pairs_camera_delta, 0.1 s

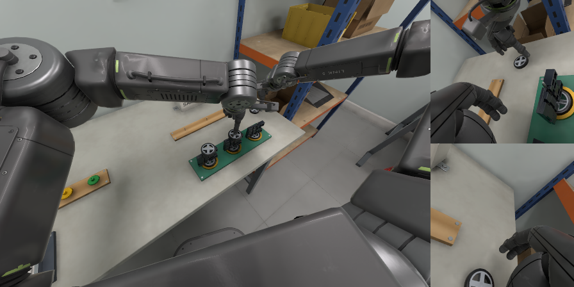R 173 -174 601, 1 60 80, -24 -77 59, 74, tips 13 -4 105, 20 82 105, 5 82 105, -8 34 55, -18 33 50. L 67 -65 464, 0 65 76, -12 75 -65, 57, tips 12 -4 105, 20 -74 106, 5 -74 106, -8 -34 55, -18 -33 50. Base. Camera 1223, 0 -60 -80

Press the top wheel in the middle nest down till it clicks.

R: position x=+0 y=+0 z=-1 grip=-1 thumb thumb_x=+0 thumb_y=+0 thumb_z=+0 index index_x=+0 index_y=+0 index_z=+0 middle middle_x=+0 middle_y=+0 middle_z=+0 ring ring_x=+0 ring_y=+0 ring_z=+0 little little_x=+0 little_y=+0 little_z=+0 | L: position x=+0 y=+1 z=+0 rotation rx=+1.1 ry=+0.0 rz=-0.1 grip=-3 thumb thumb_x=+2 thumb_y=-3 thumb_z=+0 index index_x=+0 index_y=+0 index_z=+0 middle middle_x=+0 middle_y=+0 middle_z=+0 ring ring_x=+0 ring_y=+0 ring_z=+0 little little_x=+0 little_y=+0 little_z=+0 | base forward=+0 left=+0 turn_left=+0.0
